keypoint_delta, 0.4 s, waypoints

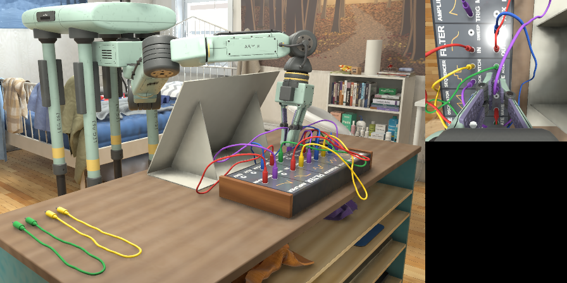R 198 263 1072, -11 98 -13, -75 0 66, 11. Base. Camera 368, 0 24 97, 100 0 0

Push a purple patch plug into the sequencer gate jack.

R499507499496501503503501496 B500500500
